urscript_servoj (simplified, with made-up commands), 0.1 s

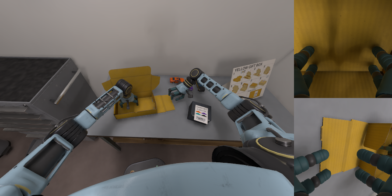R joints 40 49 -43 69 97 -84 -93, 496 -280 58, -7 59 -80, -11 80 60, 39, tips 19 -27 112, 19 28 112, -19 27 112, -19 -27 112. L joints 50 7 -62 66 38 -83 -44, 546 24 19, 18 -1 -98, 5 100 0, 97, tips 19 57 131, 19 -56 131, -19 -56 131, -19 56 131. Torso joints 730. Base. Head -12 53. Camera 123 -18 622, 59 -13 -80, -21 -98 0
right: servoj([0.6974, 0.8538, -0.7516, 1.2050, 1.6893, -1.4642, -1.6214])
right: rq_move(166)
right: set_thumb([0.019, -0.027, 0.112])
right: set_index([0.019, 0.028, 0.112])
right: set_middle([-0.019, 0.027, 0.112])
right: set_ring([-0.019, -0.027, 0.112])
left: servoj([0.8738, 0.1141, -1.0772, 1.1505, 0.6556, -1.4536, -0.7663])
left: rq_move(35)
left: set_thumb([0.019, 0.057, 0.131])
left: set_index([0.019, -0.056, 0.131])
left: set_middle([-0.019, -0.056, 0.131])
left: set_ring([-0.019, 0.056, 0.131])
set_torso([0.730])
set_base([0.000, 0.000, 0.0000])
set_head([-0.2138, 0.9265])

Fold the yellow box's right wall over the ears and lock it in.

right: servoj([0.6990, 0.8524, -0.7538, 1.1908, 1.6826, -1.4653, -1.6304])
right: set_thumb([0.019, -0.028, 0.112])
right: set_index([0.019, 0.028, 0.111])
right: set_middle([-0.019, 0.028, 0.111])
right: set_ring([-0.019, -0.028, 0.112])
left: servoj([0.8594, 0.1140, -1.0845, 1.1357, 0.6455, -1.4231, -0.7635])
left: rq_move(69)
left: set_thumb([0.020, 0.052, 0.132])
set_torso([0.729])
set_base([0.000, 0.000, 0.0004])
